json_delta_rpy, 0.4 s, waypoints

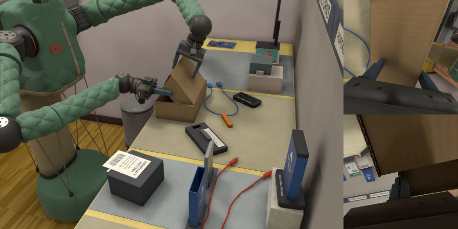R 806 -131 124, 99 10 -9, -10 100 0, 3. L 817 2 167, -34 -3 -94, -94 -8 34, 84. Base. Camera 1277 -1111 711, -36 76 -54, 91 41 -4

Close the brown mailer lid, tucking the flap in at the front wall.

{"right": {"position": {"x": 0.0, "y": -0.6, "z": 0.7}, "rotation": {"roll": -0.5, "pitch": -0.1, "yaw": -0.4}, "grip": 0.12}, "left": {"position": {"x": 0.8, "y": 0.1, "z": -1.7}, "rotation": {"roll": 0.0, "pitch": -0.6, "yaw": 0.0}, "grip": 0.76}, "base": {"forward": -0.9, "left": 0.5, "turn_left": 0.0}}
